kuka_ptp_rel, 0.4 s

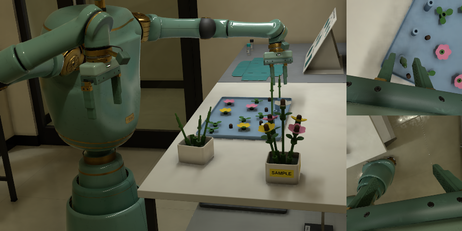R joints 162 87 -129 116 158 -141 85, 361 -440 1083, 0 0 -100, 0 -100 0, 110. L joints 84 56 -74 52 130 -97 -45, 584 472 902, 14 -32 -94, -92 -38 0, 36. Torso joints 284. Base. Camera 1047 -1427 1457, -42 84 -33, 90 42 -8

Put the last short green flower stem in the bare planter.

R: PTP_REL {A1 0.02, A2 0.01, A3 0.01, A4 0.03, A5 0.04, A6 -0.04, A7 0.06}
L: PTP_REL {A1 -0.05, A2 -0.08, A3 0.06, A4 -0.39, A5 0.08, A6 -0.08, A7 -0.30}
L: GRIP(4.8)
